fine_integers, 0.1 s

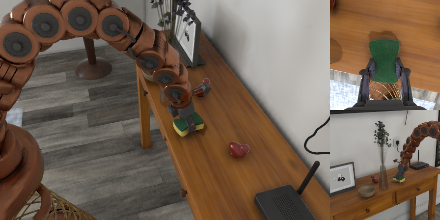R 502 -426 47, 27 -11 -96, -53 -85 -5, 44. Camera -174 -691 793, 64 34 -69, 47 -88 1
50212,-42589,4737,29580,-8544,4625,4417

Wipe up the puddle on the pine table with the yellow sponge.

51791,-42021,3240,29570,-8544,4620,4165
